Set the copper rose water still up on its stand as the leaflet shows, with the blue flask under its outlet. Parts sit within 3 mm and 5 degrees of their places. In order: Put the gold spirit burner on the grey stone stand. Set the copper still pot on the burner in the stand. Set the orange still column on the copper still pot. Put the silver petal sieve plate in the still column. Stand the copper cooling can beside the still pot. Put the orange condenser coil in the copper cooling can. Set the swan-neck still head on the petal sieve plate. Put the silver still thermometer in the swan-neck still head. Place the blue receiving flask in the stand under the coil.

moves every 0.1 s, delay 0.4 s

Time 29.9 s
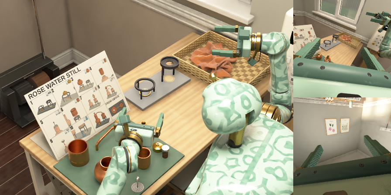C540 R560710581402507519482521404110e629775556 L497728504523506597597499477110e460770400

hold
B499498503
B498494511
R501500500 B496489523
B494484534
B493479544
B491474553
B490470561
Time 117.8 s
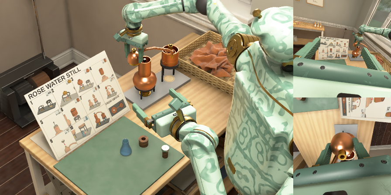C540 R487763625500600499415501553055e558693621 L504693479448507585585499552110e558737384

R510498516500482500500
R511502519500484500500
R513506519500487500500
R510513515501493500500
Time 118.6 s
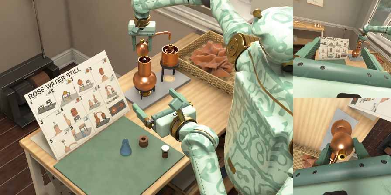C540 R496762640501600498400501504055e562686621 L504693479448507585585499552110e558737384

hold
hold
hold
R500503499499500500500
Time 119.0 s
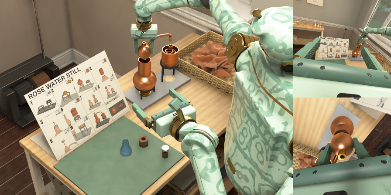C540 R497767643501600499400501502055e561688621 L504693479448507585585499552110e558737384

R501507499499499501500
R501508499499499501500
R501507499
R500507499
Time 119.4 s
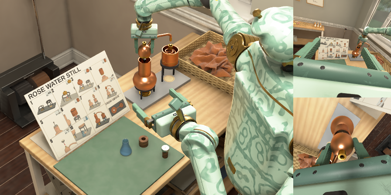C540 R497767643501600499400501502055e562688621 L504693479448507585585499552110e558737384

R500506500500500500500
R500505500
R501505499
R500506499
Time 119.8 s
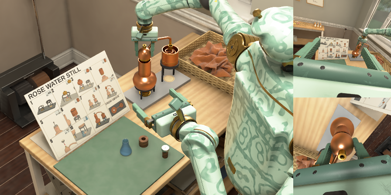C540 R497771643500600497400500501055e561689621 L504693479448507585585499552110e558737384

R499506499
R500503499
hold
hold
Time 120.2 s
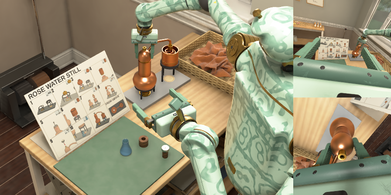C540 R497774643500600497400500501055e560691621 L504693479448507585585499552110e558737384

hold
R500501499500500500522
hold
hold
hold
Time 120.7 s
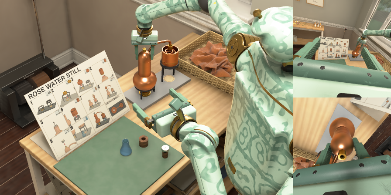C540 R497775643500600497400500501055e560692621 L504693479448507585585499552110e558737384

R500494500
R500484500
R500475500
R501469501
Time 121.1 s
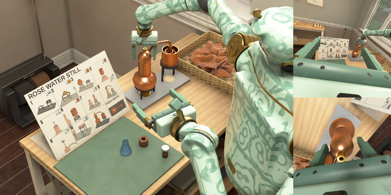C540 R497775642500600497400500501077e560692621 L504693479448507585585499552110e558737384

R498471497499503500500
R493477490498509500500
R493491478497516501500
R499507462497522501500
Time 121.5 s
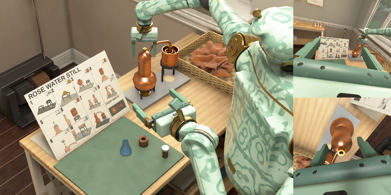C540 R497769643500600497400500501077e561689621 L504693479448507585585499552110e558737384

R506517452496526501496
R510520450496528502500
R511520451496528502497
R511521451496528502500
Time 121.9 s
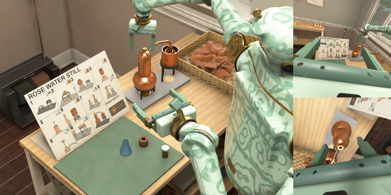C540 R495760638499600495401499514077e563684621 L504693479448507585585499552110e558737384

R512522452496527503497
R512522453497527503500e491490495
R513522452497528503500e488496496
R513522452497528504500
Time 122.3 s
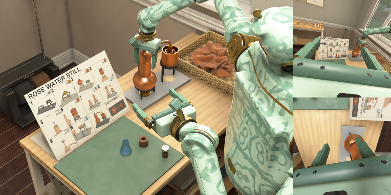C540 R499768617494599492415499553070e565677620 L504693479448507585585499552110e558737384

R513522453497527504495
R514522454498527504500
R514523455498528504497
R513522456499528504500
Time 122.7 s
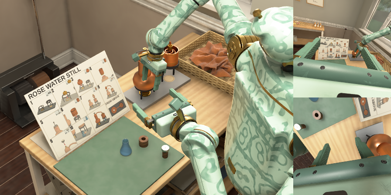C540 R504778596486599493444498583067e562674618 L504693479448507585585499552110e558737384

R513523456499528504500
R514524456500529505500
R515524457500527505500
R516524458500522504500
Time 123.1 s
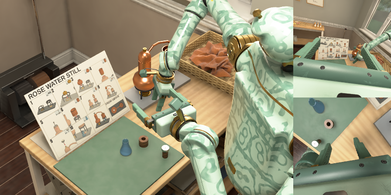C540 R510787578479598496477499597059e558688620 L504693479448507585585499552110e558737384

R514522464500515502500
R512519472501507501500
R508513484
R504506494500500500500
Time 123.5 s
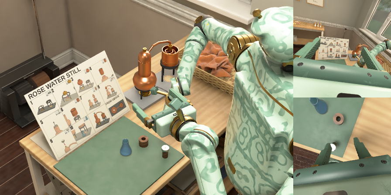C540 R517799557473596507524500597059e558722616 L504693479448507585585499552110e558737384

hold
R501500500
hold
R499503501
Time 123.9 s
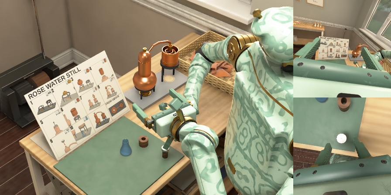C540 R522806545472595511537500593059e560743606 L504693479448507585585499552110e558737384

R496509503
R494515504
R494517503
R495515502500500501500
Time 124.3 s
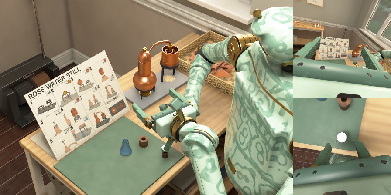C540 R522807544472595511537500593059e560743606 L504693479448507585585499552110e558737384

R497512501
R498507501
R499503501
Re497497501
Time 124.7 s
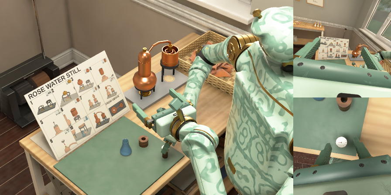C540 R520814546472595511537500593059e560744605 L504693479448507585585499552110e558737384

hold
hold
hold
R500499500500500500460
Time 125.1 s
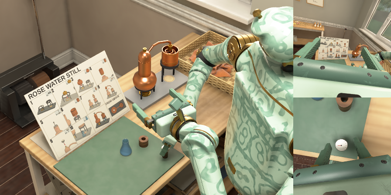C540 R519817546471595511537500593059e561745605 L504693479448507585585499552110e558737384

R500499500500500500460
R500500500500500500460
R501500500500500500490
R501496500500500500490
R500488500500500500490
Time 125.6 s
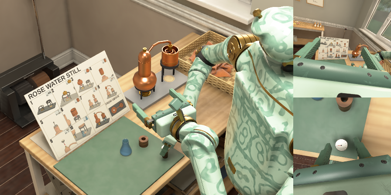C540 R519817546471595511537500593059e560744605 L504693479448507585585499552110e558737384

R500481501
R499478501
R494476509
R485474522500501500500
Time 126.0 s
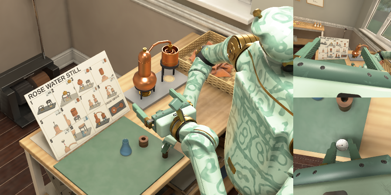C540 R519816546471595511537500593030e560744605 L504693479448507585585499552110e558737384

R482473533
R483472539500501499500
R486471541
R488470541500501500500
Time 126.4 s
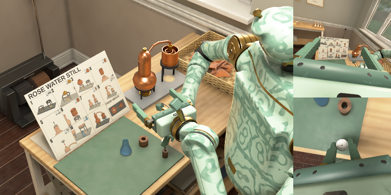C540 R518807548471595511537500593030e558739608 L504693479448506585585499552110e558737384

R489469542
R489470542500501500500
R490470543500502500500
R491470543
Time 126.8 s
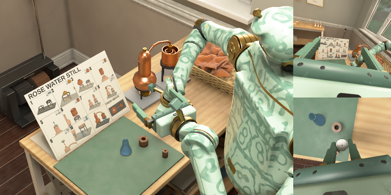C540 R510795564472595511538500593030e557717618 L504693479448507585585499552110e558737384

R491470543500501500500e513448491
R491470544500501500500
R492470544500501500500
R493470544
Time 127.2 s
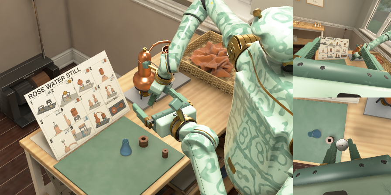C540 R505782582472595512540500592030e558686620 L504693479448506585585499552110e558737384

R494472544501501500500
R494472545e514489497
R494473545500501500500e516498502
R495473546500501500500e514503503
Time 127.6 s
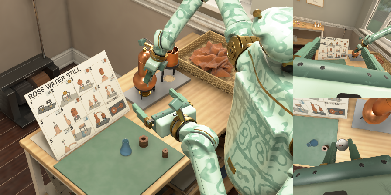C540 R501769601472595512541501591030e564665615 L504693479448507585585499552110e558737384

R496475545e511506504
R497477545501501499500e508509506
R499485539e504510506
R503498527e502509504
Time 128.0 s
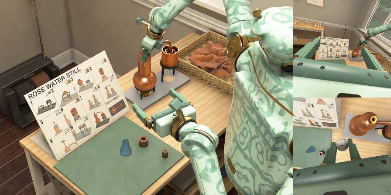C540 R497756621472595512542501591030e570659614 L504693479448506585585499552110e558737384

R504504515e501505502
R502502505
hold
hold
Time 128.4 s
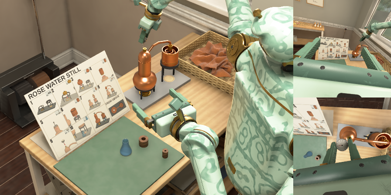C540 R496747640473595513543500590030e574663616 L504693479448507585585499552110e558737384

hold
R501504500
R501508500
R501510500
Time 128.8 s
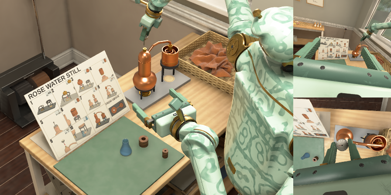C540 R497748644473595514543499590030e574665617 L504693479448507585585499552110e558737384

R501509500500501501500
R500508499
R500507499500500500500
R500509499
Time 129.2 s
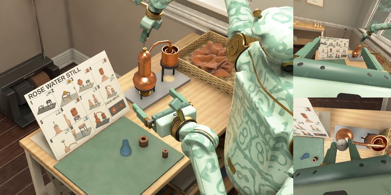C540 R497750644473595514543499590030e574665617 L504693479448507585585499552110e558737384

R499511499
R499511499
R499510499
R500507499
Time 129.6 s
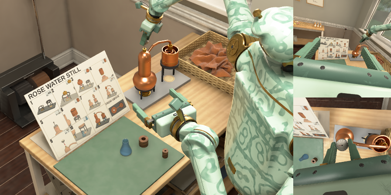C540 R497754644472595514544500590030e573667618 L504693479448507585585499552110e558737384

R501505500
hold
hold
hold
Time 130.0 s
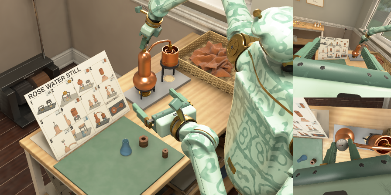C540 R496759643473595514544500590030e572669618 L504693479448507585585499552110e558737384

R499501500499500500518
hold
hold
hold
R501497499
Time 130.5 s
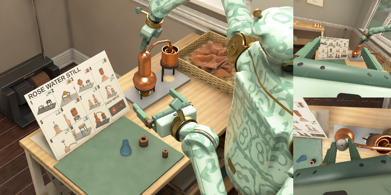C540 R497760643473595514544500590030e571669618 L504693479448507585585499552110e558737384

R503488499
R504478497501498500500
R502478488505488501500
R500484478510478503500
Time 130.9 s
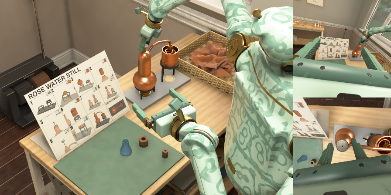C540 R496760643473595513544500590048e571670619 L504693479448507585585499552110e558737384

R499495472514474503500
R499506468515472503500
R498513466515472502500
R499515467516473502500e501506503
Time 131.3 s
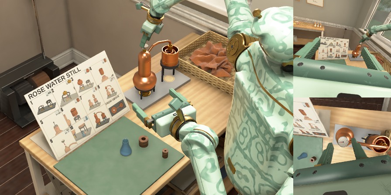C540 R497753641471595514537498593048e575665617 L504693479448507585585499552110e558737384

R499516467517473502500
R499516468518473502500
R498517469519474501500
R497517469520475501503
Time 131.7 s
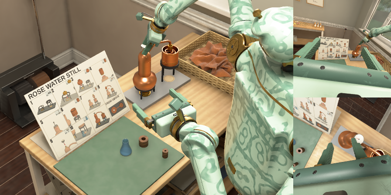C540 R497754628459589520497477597048e577660615 L504693479448507585585499552110e558737384

R497518469521476501500
R498518470522477501500
R498518470522477500500
R498518470523478499500
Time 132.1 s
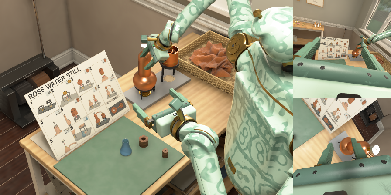C540 R497762614448582524462452579048e577668619 L504693479448507585585499552110e558737384

R499520470524479499500
R498520470524480499500
R498519470525481499500
R498519470526481498500
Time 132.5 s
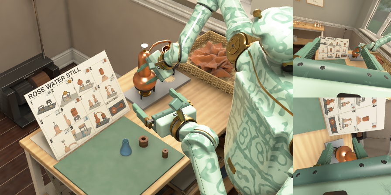C540 R496769602438574528442433547051e569681622 L504693479448507585585499552110e558737384

R499520471526482498500
R499520471526483498503
R498520471527484498500
R498521470528485498500
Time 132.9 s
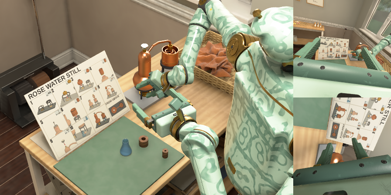C540 R495777588430563532433426500051e559700621 L504693479448507585585499552110e558737384

R498521470529486498500e487543475
R498520471529487497500
R497520471529488497500
R498522471528489497500
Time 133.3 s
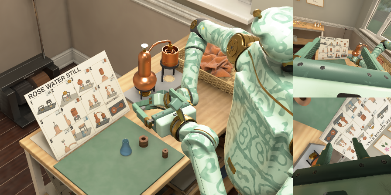C540 R495787574421550535439440448054e553722615 L504693479448507585585499552110e558737384

R497524470525491497500
R496525471520493497500
R494522477511496499500
R494518484
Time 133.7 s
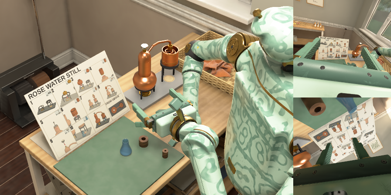C540 R494795562416538537450468420054e549740603 L504693479448507585585499552110e558737384

R496511491
hold
hold
hold
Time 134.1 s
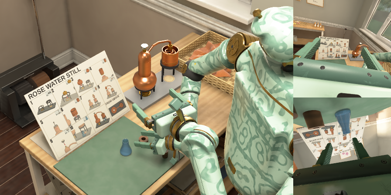C540 R492807549412527538460501408054e546752589 L504693479448507585585499552110e558737384

R493502503
R485505505
R481506507499500501500e488494497
R480506508
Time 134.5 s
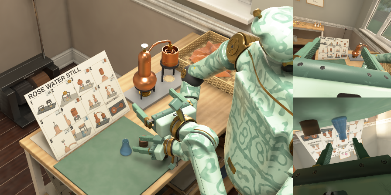C540 R491810546412527538461501408054e545754586 L504693479448507585585499552110e558737384

R482505508
R485504507
R488504505
R490503504
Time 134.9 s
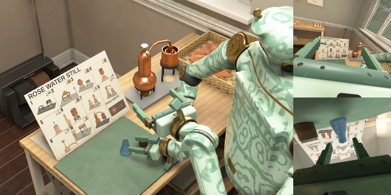C540 R485812548411527538461500408054e542753585 L504693479448507585585499552110e558737384

R495501502
hold
hold
hold
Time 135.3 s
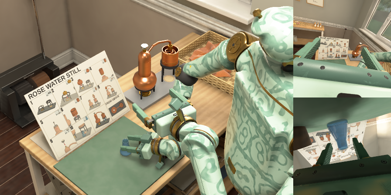C540 R478814551411527538461499408054e539751584 L504693479448507585585499552110e558737384

R500500500500500500466
hold
R500499500
hold
hold
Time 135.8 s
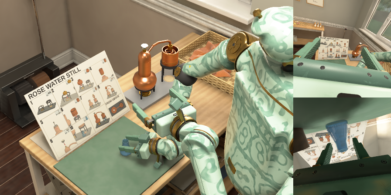C540 R477814552411527538461499408054e538751583 L504693479448507585585499552110e558737384

R501500500500500500493
R501493502500501500504
R502481504500502500500
R508472513500503500500
R516469526500505501500
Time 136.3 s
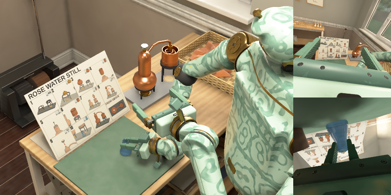C540 R476814552411527538461499408025e538751583 L504693479448507585585499552110e558737384

R522472538500506501500
R525479545501507501500e516479532
R527486548501507501500
R528491548500507500500
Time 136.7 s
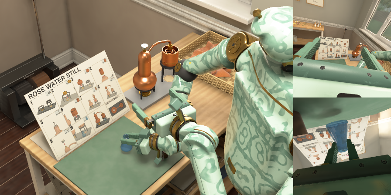C540 R477809553412528539459499409025e539748589 L504693479448507585585499552110e558737384

R528493548500507500500
R528496548500507500500
R529498548500507500500
R529499548501507500500
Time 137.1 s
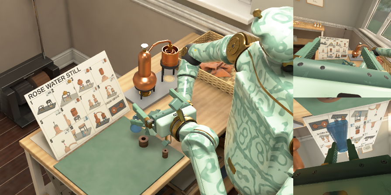C540 R488798573416527548450499413025e546739603 L504693479448507585585499552110e558737384

R529500548501507500500
R529502548500507500500
R529503548500508500500
R529504547500508500500
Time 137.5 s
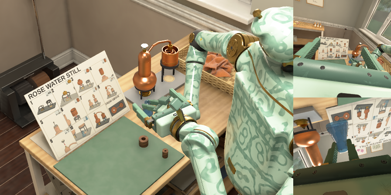C540 R500796594422528556442499419025e554729613 L504693479448506585585499552110e558737384

R529505546500507500500
R529506546500507500500
R530508547500507500500
R530510545500507500500
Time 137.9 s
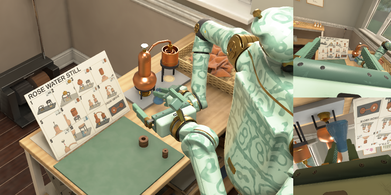C540 R512797615428527564434499425025e559720618 L504693479448507585585499552110e558737384

R530511544500506499500
R529513542500505499500
R525513536500504500500
R520512526
